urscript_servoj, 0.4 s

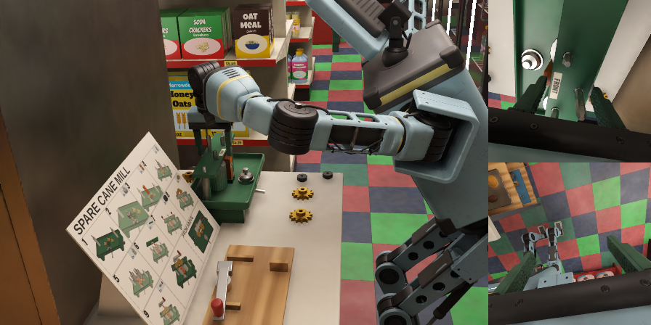R joints 42 130 26 121 -35 97 -140, 293 -318 299, 0 0 -100, 0 -100 0, 110. L joints 135 30 -91 74 -77 97 -44, 599 187 142, 0 -6 -100, 100 1 -1, 68. Torso joints 366. Base. Camera 247 1469 741, 19 -88 -44, -98 -18 -7
servoj([0.7396, 2.2753, 0.4559, 2.1033, -0.6163, 1.6982, -2.4499]) # right
rq_move(0) # right
servoj([2.3534, 0.5215, -1.5939, 1.2935, -1.3387, 1.6971, -0.7701]) # left
rq_move(98) # left
set_torso([0.366])
set_base([0.000, 0.000, 0.0000])

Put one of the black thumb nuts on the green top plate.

servoj([2.4009, 0.4919, -1.5724, 1.2061, -1.3198, 1.7659, -0.8139]) # left
rq_move(107) # left
set_base([0.000, 0.000, 0.0001])
